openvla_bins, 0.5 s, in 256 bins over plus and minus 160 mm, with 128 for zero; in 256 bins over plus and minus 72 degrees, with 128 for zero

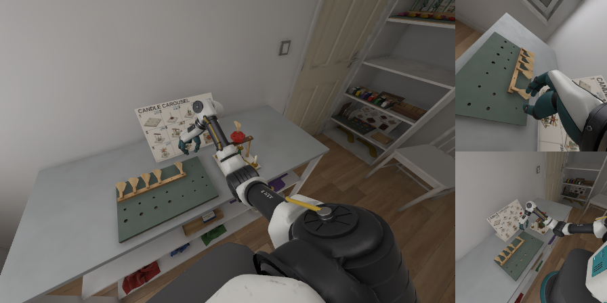R -170 -3 723, -8 70 71, -96 15 -25, 23, tips 15 28 124, 24 65 126, 7 66 125, -10 40 66, -21 39 60. Base. Head -36 45. Camera 683, 2 -69 -72

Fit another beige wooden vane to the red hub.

81 188 160 129 116 113 61 128 128 128 128 128 128 128 128 128 128 128 128 128 128 128 128 128 128 128 128
